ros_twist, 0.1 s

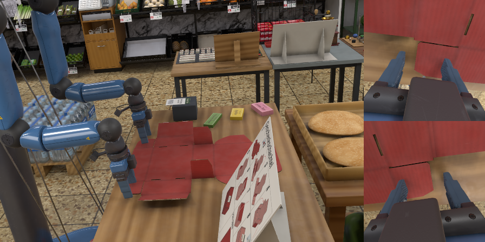R 412 -226 822, 12 6 -99, 0 -100 -6, 70. L 414 151 822, 12 -6 -99, -1 -100 6, 70. Base. Camera 722 -1316 1538, -9 91 -41, 99 6 -10

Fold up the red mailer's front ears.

right_twist: {linear: {x: -0.005, y: 0.014, z: -0.007}, angular: {x: 0.00, y: 0.00, z: 0.00}}
right_gripper: {position: 0.070}
left_twist: {linear: {x: -0.001, y: -0.007, z: -0.010}, angular: {x: 0.00, y: 0.00, z: 0.00}}
left_gripper: {position: 0.070}
cmd_vel: {linear: {x: 0.000, y: 0.000}, angular: {z: 0.00}}
